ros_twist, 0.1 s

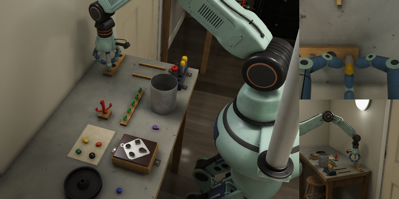R 566 -153 49, -1 0 -100, 48 88 0, 25, tips 0 -21 133, 18 10 133, -18 11 133. Base. Camera 91 719 783, 22 -68 -69, -95 -32 1

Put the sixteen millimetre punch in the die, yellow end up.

twist: {linear: {x: -0.002, y: 0.010, z: 0.007}, angular: {x: 0.00, y: 0.00, z: 0.00}}
gripper: {position: 0.015}
thumb: {thumb_x: 0.000, thumb_y: 0.000, thumb_z: 0.000}
index: {index_x: 0.000, index_y: 0.000, index_z: 0.000}
middle: {middle_x: 0.014, middle_y: -0.003, middle_z: 0.001}
cmd_vel: {linear: {x: 0.000, y: 0.000}, angular: {z: 0.00}}
